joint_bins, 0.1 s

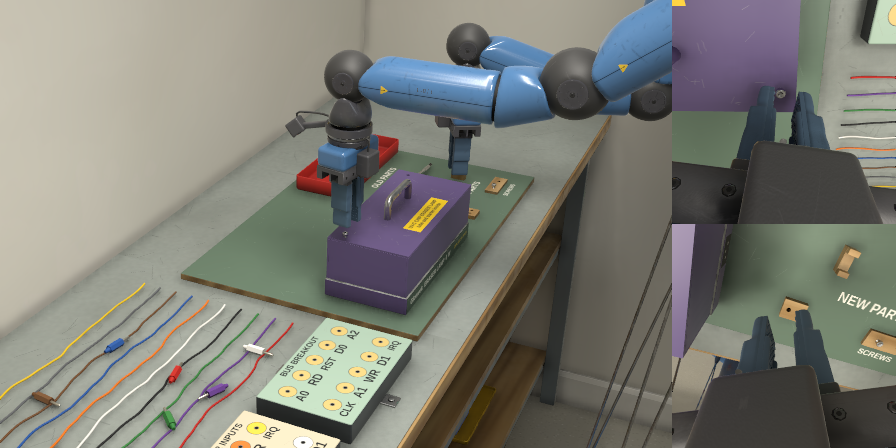R joints 13 -3 111 0 -108 -14, 403 -290 117, 0 0 -100, 1 -100 0, 20. L joints -22 44 47 0 -92 162, 632 -12 158, -1 0 -100, 64 76 0, 17. Torso joints 819. Base. Camera 788 1435 873, -9 -89 -45, -100 8 2

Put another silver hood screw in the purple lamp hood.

141 123 127 129 134 86 53 128 128 127 128 128 130 46 128 128 128 128
